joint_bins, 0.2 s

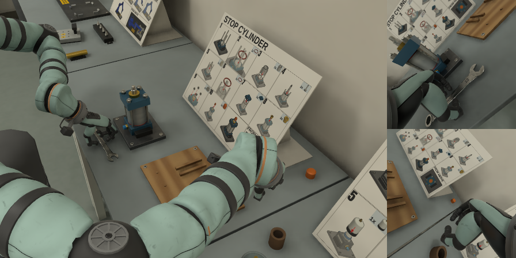R joints 63 77 -62 90 94 -49 24, 583 -344 108, 0 0 -100, 94 34 0, 6, tips 15 26 91, 15 53 92, 6 36 62. L joints 57 43 -82 132 59 -120 144, 349 91 2, -5 0 -100, -100 -6 5, 12, tips 14 -22 91, 14 -57 92, 5 -36 62. Torso joints 234. Camera 221 -711 687, 36 68 -64, 88 -47 0

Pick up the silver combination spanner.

128 128 128 128 128 128 128 20 128 128 128 128 128 128 128 128 128 129 127 125 126 127 130 130 39 128 128 128 128 128 128 128 128 128 129
